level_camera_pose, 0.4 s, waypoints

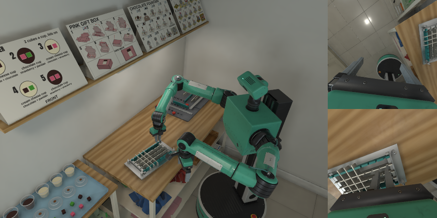R -18 1224 1299, 0 100 0, 82 0 57, 15. L 124 1010 844, 0 100 0, -25 0 97, 110. Base. Camera 1329, 1 59 81, 100 -2 0
R496806575500600500582500557015 L531753461500600500475500597110 B500500500

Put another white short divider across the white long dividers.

R508806610500600500593499537015 L531752461500600500475500597110
